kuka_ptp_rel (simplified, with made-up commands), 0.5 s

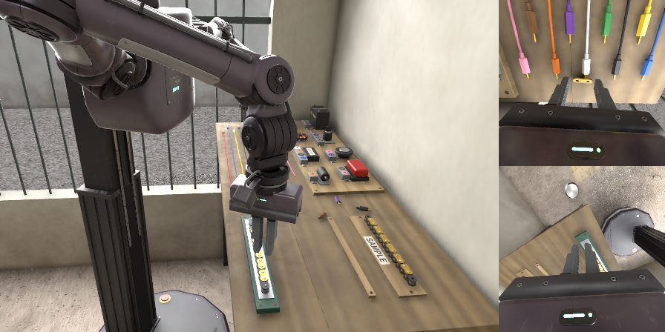R joints -35 124 24 115 -63 18 52, 424 -337 193, 0 0 -100, -100 9 0, 10. L joints 89 96 -138 46 -51 32 158, 131 781 24, 0 0 -100, -96 -28 1, 43. Torso joints 806. Base. Camera 514 -845 596, -21 88 -44, 97 24 2

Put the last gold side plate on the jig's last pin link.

L: PTP_REL {A1 -0.62, A2 -1.33, A3 -3.66, A4 0.13, A5 4.21, A6 2.18, A7 3.64}
L: GRIP(31.1)
